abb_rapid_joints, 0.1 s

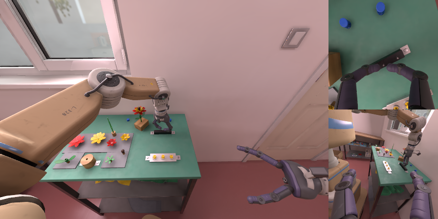R joints 38 49 -25 100 -71 38 115, 357 -155 168, -8 97 -21, 97 12 19, 126, tips 0 -74 146, 0 74 147. L joints 101 8 -124 54 -63 21 -133, 540 206 30, 10 -1 -99, -7 -100 0, 13, tips 0 15 130, 0 -14 131. Torso joints 407. Base. Camera 113 30 530, 75 29 -60, 36 -93 0
T_ROB_R: MoveAbsJ [38.1,49.1,-25.1,100.2,-71.2,38.0,115.4], vmax, fine, tool0;
T_ROB_R: g_MoveTo 126.1;
T_ROB_R: Set_thumb [0.0,-74.4,146.1];
T_ROB_R: Set_index [0.0,73.6,146.7];
T_ROB_L: MoveAbsJ [101.3,7.5,-123.5,54.4,-62.7,20.8,-132.8], vmax, fine, tool0;
T_ROB_L: g_MoveTo 12.9;
T_ROB_L: Set_thumb [0.0,15.2,130.2];
T_ROB_L: Set_index [0.0,-14.3,130.8];
Set_torso [406.9];
Set_base [0.0,0.0,0.0];

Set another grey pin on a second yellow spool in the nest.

T_ROB_L: MoveAbsJ [100.9,7.3,-123.7,53.9,-62.3,20.7,-132.9], vmax, fine, tool0;
T_ROB_L: Set_thumb [0.0,15.1,130.2];
T_ROB_L: Set_index [0.0,-14.5,131.0];
Set_base [0.0,0.1,0.0];
